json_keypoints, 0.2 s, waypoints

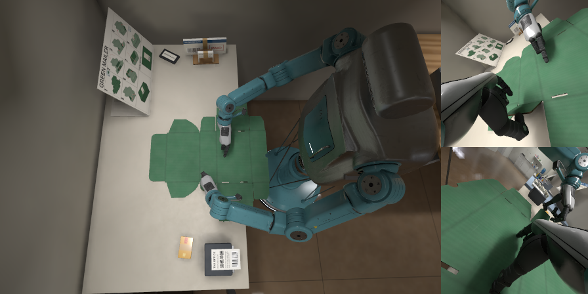R 453 -55 12, 1 1 -100, 9 100 1, 74, tips 15 -14 122, 15 106 124, 6 44 75. L 535 159 61, 4 -5 -100, -48 88 -7, 28, tips 16 -17 106, 16 -77 107, 6 -44 75. Base. Camera 520 364 1218, -3 -32 -95, -100 2 3
{"right": {"points": [452.6, -56.8, 132.1, 449.1, -102.0, 11.5, 457.6, -8.6, 12.7], "thumb": [15.4, -13.8, 122.3], "index": [15.3, 106.0, 123.6], "middle": [6.0, 43.9, 74.7]}, "left": {"points": [530.5, 165.3, 180.3, 523.6, 180.0, 59.0, 546.5, 137.7, 62.2], "thumb": [15.9, -17.1, 106.4], "index": [16.1, -77.2, 107.3], "middle": [5.9, -43.5, 74.6]}, "base": [0.0, 0.0, 0.000]}

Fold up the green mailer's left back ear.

{"right": {"points": [451.5, -60.5, 121.0, 448.3, -95.6, -0.3, 454.7, -16.9, 2.5], "thumb": [11.6, 1.6, 126.4], "index": [16.1, 105.0, 124.2], "middle": [6.0, 43.9, 74.5]}, "left": {"points": [530.5, 125.2, 187.1, 523.1, 138.7, 65.8, 545.6, 97.4, 69.0], "thumb": [19.2, -18.5, 105.7], "index": [16.1, -77.4, 107.3], "middle": [5.9, -43.7, 75.0]}, "base": [-0.1, 0.1, 0.000]}
